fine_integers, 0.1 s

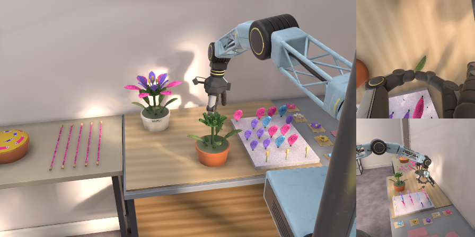R 926 221 68, -11 11 -99, 92 -36 -14, 0, tips 0 -13 158, 30 123 158, 0 7 160, -30 122 159. Camera -433 467 864, 86 -6 -51, -9 -100 -3
92564,22106,6769,-24697,-16757,422,0,0,-1302,15849,3034,12284,15845,0,714,16034,-3034,12225,15882

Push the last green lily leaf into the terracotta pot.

92598,22163,6734,-27765,-13002,414,0,0,-1205,15771,3034,11684,16345,0,432,15871,-3034,11725,16382
